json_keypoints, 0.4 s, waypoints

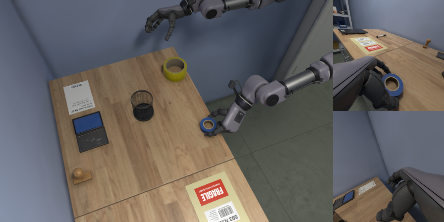R 454 -241 156, 64 50 -58, 66 -74 10, 74, tips 15 2 124, 25 91 126, 5 91 125, -15 91 122, -37 90 109. L 390 158 13, 57 -37 -74, -48 -87 7, 41, tips 14 -8 125, 24 -84 126, 5 -44 63, -12 -42 56, -28 -40 52. Camera 719 578 925, -18 -50 -85, -94 35 -1
{"right": {"points": [376.9, -300.1, 225.7, 423.2, -205.7, 151.3, 485.2, -275.6, 160.3], "thumb": [14.9, 2.3, 124.5], "index": [24.5, 90.9, 125.6], "middle": [5.0, 91.4, 125.4], "ring": [-14.8, 91.5, 121.9], "little": [-37.1, 90.0, 108.6]}, "left": {"points": [322.2, 202.1, 101.8, 375.4, 131.1, 15.5, 404.8, 184.5, 11.2], "thumb": [13.9, -8.2, 124.5], "index": [23.9, -84.2, 125.7], "middle": [5.0, -44.5, 63.0], "ring": [-11.7, -42.1, 55.9], "little": [-27.6, -39.5, 51.6]}}

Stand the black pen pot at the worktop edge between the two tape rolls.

{"right": {"points": [425.7, -270.7, 228.1, 479.3, -172.3, 155.8, 552.1, -256.6, 188.2], "thumb": [14.8, -9.8, 123.5], "index": [25.7, 103.7, 124.7], "middle": [5.0, 104.1, 125.4], "ring": [-16.1, 103.5, 122.0], "little": [-39.4, 100.3, 104.3]}, "left": {"points": [311.8, 209.7, 116.1, 361.3, 132.0, 30.3, 397.9, 198.3, 25.0], "thumb": [15.1, 2.0, 124.5], "index": [24.9, -93.5, 125.7], "middle": [5.0, -43.9, 72.4], "ring": [-11.6, -40.1, 64.3], "little": [-27.3, -37.5, 58.8]}}
